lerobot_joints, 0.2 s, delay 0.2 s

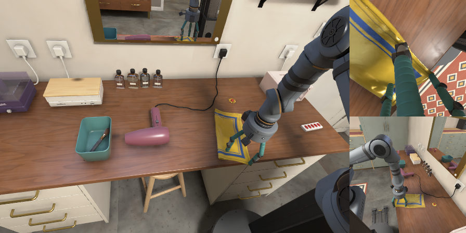R joints 0 104 58 114 -2 9 -3, 135 -324 9, 0 -1 -100, -97 24 0, 101. Torso joints 813. Base. Camera 552 8 645, -20 -64 -74, -98 18 11
{"j1.pos": 0.3, "j2.pos": 103.9, "j3.pos": 58.4, "j4.pos": 113.6, "j5.pos": -1.8, "j6.pos": 8.5, "j7.pos": -3.0, "grip.pos": 79, "t1.pos": 812.8, "forward.pos": 0.0, "left.pos": 0.0, "turn_left.pos": 0.0}

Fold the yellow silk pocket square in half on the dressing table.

{"j1.pos": 1.7, "j2.pos": 102.7, "j3.pos": 53.5, "j4.pos": 114.6, "j5.pos": -3.0, "j6.pos": 13.2, "j7.pos": -4.8, "grip.pos": 78, "t1.pos": 812.6, "forward.pos": 0.1, "left.pos": 0.0, "turn_left.pos": 0.0}
